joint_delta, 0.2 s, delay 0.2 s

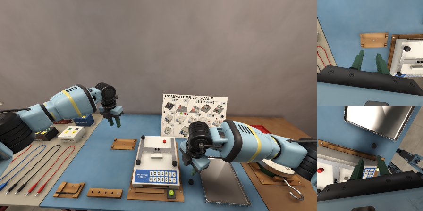R joints 83 36 -84 119 -104 93 -39, 363 -125 118, 0 0 -100, -87 -50 0, 38. L joints 96 37 -85 74 86 -92 22, 559 264 177, -1 0 -100, -26 -97 0, 36. Torso joints 507. Base. Camera 116 3 602, 84 3 -55, 3 -100 0

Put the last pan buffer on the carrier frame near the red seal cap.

R433535459495418440476502 L499500500499500500500500 B500500500
